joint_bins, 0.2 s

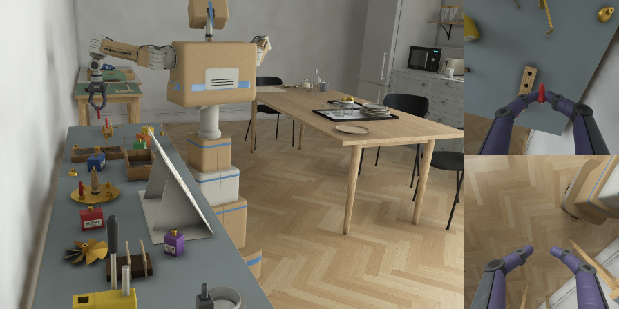R joints 109 50 -122 91 -72 11 18, 408 -409 154, 0 0 -100, -37 93 0, 26, tips 0 -22 146, 0 21 146. L joints 108 51 -121 77 -75 14 30, 426 463 163, 1 0 -100, -10 100 0, 6, tips 0 12 145, 0 -11 146. Torso joints 530. Base. Camera -1877 1063 653, 80 -52 -31, -53 -85 3

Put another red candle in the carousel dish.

128 128 128 128 128 128 128 54 128 128 128 128 128 128 140 140 122 136 122 128 140 0 128 128 128 128 128 128 128 128 128 128
